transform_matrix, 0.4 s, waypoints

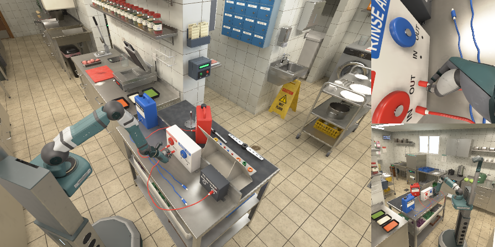R 527 -376 65, 91 -11 -39, -38 -56 -73, 0, tips 13 37 124, 16 54 126, 6 43 66. Base. Camera -338 -803 1138, 72 26 -64, 34 -94 1
matrix: 0.139 -0.383 0.913 0.527 -0.818 -0.564 -0.112 -0.376 0.558 -0.731 -0.392 0.065; gripper: 0.000; thumb: 0.013 0.037 0.124; index: 0.016 0.054 0.126; middle: 0.006 0.043 0.066
base: 0.000 0.000 0.000

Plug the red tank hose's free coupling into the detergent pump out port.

matrix: 0.135 -0.380 0.915 0.542 -0.813 -0.570 -0.116 -0.384 0.566 -0.728 -0.386 0.067; thumb: 0.018 0.062 0.113; index: 0.022 0.024 0.112; middle: 0.006 0.044 0.063
